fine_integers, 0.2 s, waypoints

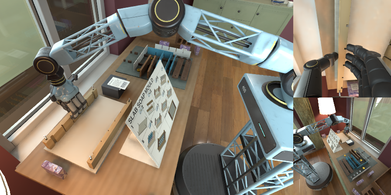R 933 29 84, -9 3 -100, -96 25 10, 19, tips 0 -23 175, 30 20 178, 0 20 178, -30 19 178. Base. Camera 549 500 726, 4 -70 -72, -99 -12 6
93295,2852,8358,18929,-24360,-1286,1941,0,-2315,17501,3034,1971,17790,0,1956,17772,-3034,1901,17834,0,0,0

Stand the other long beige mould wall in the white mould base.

93296,2785,8449,18928,-24365,-1285,2022,0,-2365,17452,3034,2064,17789,0,2050,17772,-3034,1992,17832,-3,0,-4
